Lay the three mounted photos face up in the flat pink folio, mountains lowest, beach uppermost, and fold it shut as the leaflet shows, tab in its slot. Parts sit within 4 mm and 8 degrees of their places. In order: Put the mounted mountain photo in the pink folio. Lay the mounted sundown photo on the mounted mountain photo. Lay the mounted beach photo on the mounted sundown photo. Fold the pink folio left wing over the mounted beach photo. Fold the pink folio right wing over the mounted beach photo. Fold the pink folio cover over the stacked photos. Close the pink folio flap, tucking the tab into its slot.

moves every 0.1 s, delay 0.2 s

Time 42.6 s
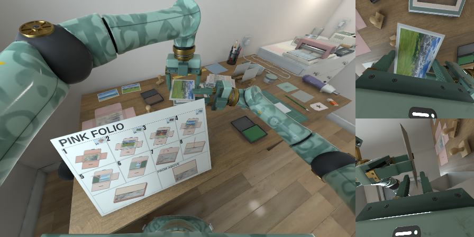C549 R511571339400500509500600500028e602579272 L502572347500600501600500493096e446520301 E500550

R537500499488511493500e523495477 L466504502500479500500
R540500500483516490500 L453507504500472500500
R541500502479520487500 L446508504500468500500
R542501502477522486500 L443509504499465500500
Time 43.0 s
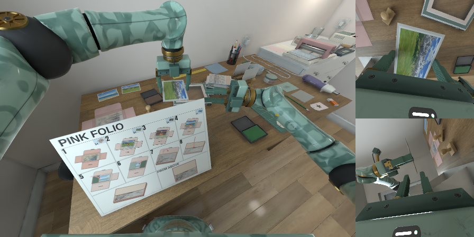C549 R525571339403510521507599486028e609579265 L491573348500600501599500517096e438517301 E500550

R544501501477522486500 L442509504499465500500e459496491
R546501500476522485500 L442508505500465500500e462495489
R546501499476523485500 L442509505500465500500e466497489
R547502499476524485500 L442510504499465500500e468500488
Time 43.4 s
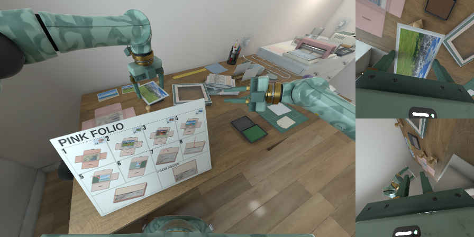C549 R545571339418540542515585449028e625560255 L466578350500600501576499565096e418516299 E500550

R549506498476523485500 L446515502499467500500e471503488
R551511497476522485500 L449521502500469500500e474506489
R554518496476523485500 L451528500500471500500e476512491
R554522494476522486500 L454531498500473501500e480513492
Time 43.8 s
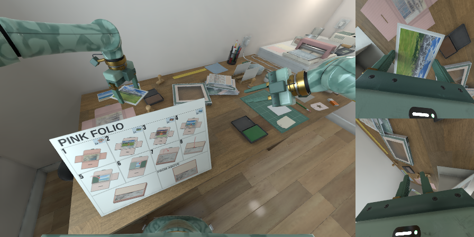C549 R566573339447572545508557418028e630546251 L441584352500600500532500595096e403515293 E500550

R555524493475522486500 L454535498500474501500e480519492
R554524494475522485500 L455534499500474500500e480523491
R552523493476521485500 L456534498500474500500
R547520492478519486500 L460531498500476500500
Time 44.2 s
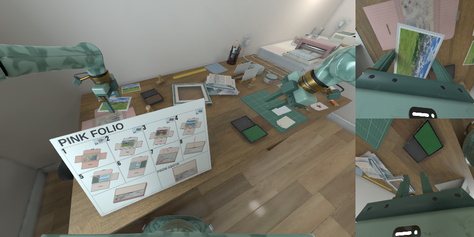C549 R590583336477593528485525404028e630543253 L420598352500600500490500600096e393522289 E500550

R535515494484515490500 L470522498500483500500
R523510496489510493500 L480514498500489501500
R511505497494504496500 L490506499501494501500
hold
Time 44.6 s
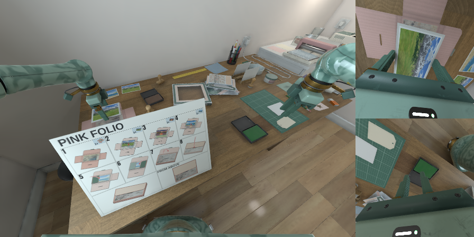C549 R609591334498600503462502408028e627543261 L405610351500600500460501591096e388530286 E500550

L500499499500500500500
hold
hold
hold
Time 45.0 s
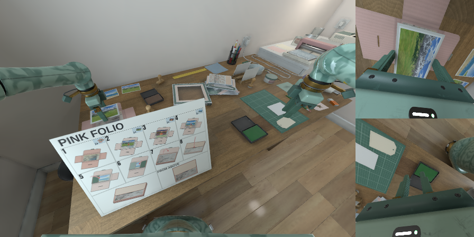C549 R611592333500600500460500408028e626543262 L404611351500600500457500590096e387531286 E500550

hold
R500500499
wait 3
L500508500
L500517499
L499524499
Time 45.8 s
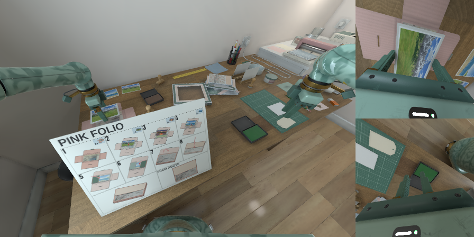C549 R611592333500600500460500408028e626543262 L404612351500600500457500590096e387531286 E500550

L499527499500501500500
L500521499
L500512499
L500505500
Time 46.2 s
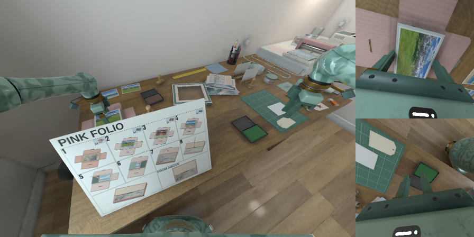C549 R611592333500600500460500408028e626543262 L403621351500600499457500590096e389537287 E500550

L500502500500500500506
hold
L500500499
hold
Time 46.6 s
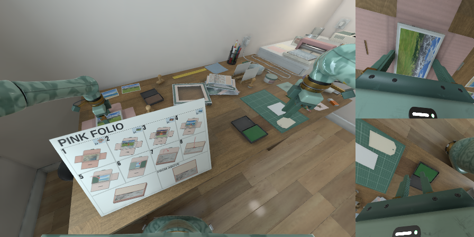C549 R611592333500600500460500408028e626543262 L403625351500600499457500590102e390539288 E500550

L500498499
L500493500e500493500
L501485500
L505474500501504500503
L510464500500510500500
